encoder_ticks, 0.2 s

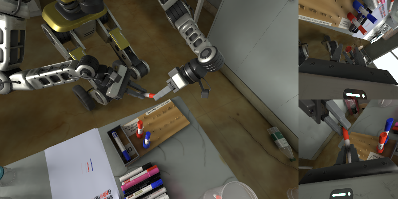R joints 3 39 -35 129 21 -48 -147, 411 -85 175, 67 52 -53, 46 -85 -25, 14. L joints 56 3 -46 57 82 -94 -138, 469 -54 193, -37 -59 -72, 14 -80 58, 35. Torso joints 135. Base. Camera 650 -323 670, -35 41 -85, 71 70 4
2085,2495,1654,3516,2285,1504,377,14,2682,2083,1528,2699,2983,974,478,35,135,0,0,2048

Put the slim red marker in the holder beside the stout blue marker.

2076,2495,1664,3526,2272,1464,401,0,2685,2117,1529,2755,2969,967,490,36,135,0,0,2048
